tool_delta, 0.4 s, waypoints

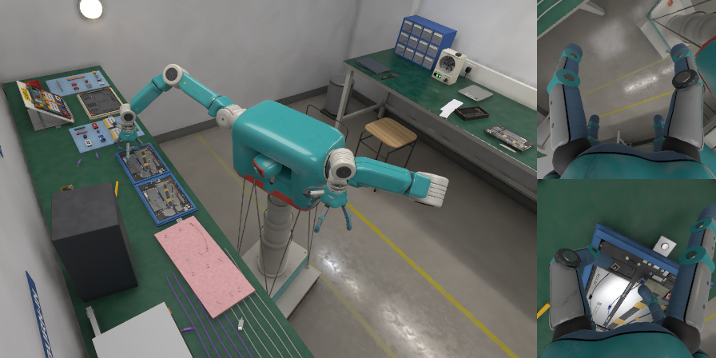R -621 1149 1435, -16 99 -4, 96 16 25, 50, tips 0 -31 112, 94 0 110, 0 32 112, -96 0 109. L 250 843 775, 0 100 0, -80 0 60, 126, tips 0 73 123, 73 0 123, 0 -73 123, -73 0 123. Base. Camera 1181, 5 67 74, 100 -7 0

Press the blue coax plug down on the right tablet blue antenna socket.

R500504516500500500501t500500501i503500497m500500500r500500501 L500500500 B500500500
